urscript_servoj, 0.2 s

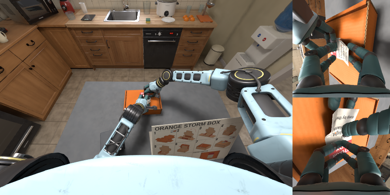R joints 82 24 -114 75 126 -38 -62, 514 -1 96, 0 59 -81, 0 81 59, 0, tips 19 -3 128, 19 6 131, -19 7 131, -19 -1 127. L joints -11 1 -36 118 -17 -64 28, 441 3 116, 69 -24 -69, -71 0 -71, 28, tips 18 22 131, 19 -22 131, -19 -21 131, -19 24 131. Torso joints 839. Base. Head 0 57. Camera 122 -1 665, 54 0 -84, 0 -100 0
servoj([1.4237, 0.4217, -1.9819, 1.3003, 2.1916, -0.6632, -1.0887]) # right
rq_move(255) # right
set_thumb([0.019, -0.003, 0.128]) # right
set_index([0.019, 0.006, 0.131]) # right
set_middle([-0.019, 0.007, 0.131]) # right
set_ring([-0.019, -0.001, 0.127]) # right
servoj([-0.1844, 0.0114, -0.6222, 2.0663, -0.2982, -1.1130, 0.4945]) # left
rq_move(192) # left
set_thumb([0.018, 0.022, 0.131]) # left
set_index([0.019, -0.022, 0.131]) # left
set_middle([-0.019, -0.021, 0.131]) # left
set_ring([-0.019, 0.024, 0.131]) # left
set_torso([0.839])
set_base([0.000, 0.000, 0.0000])
set_head([-0.0007, 0.9996])

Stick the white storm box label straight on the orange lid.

servoj([1.4171, 0.4184, -1.9808, 1.2899, 2.1923, -0.6643, -1.0951]) # right
set_thumb([0.019, 0.012, 0.119]) # right
set_index([0.019, -0.024, 0.110]) # right
set_middle([-0.019, -0.024, 0.110]) # right
set_ring([-0.019, 0.021, 0.112]) # right
servoj([-0.1877, 0.0094, -0.6237, 2.0703, -0.2987, -1.1212, 0.4955]) # left
set_middle([-0.019, -0.022, 0.131]) # left
set_ring([-0.019, 0.033, 0.132]) # left
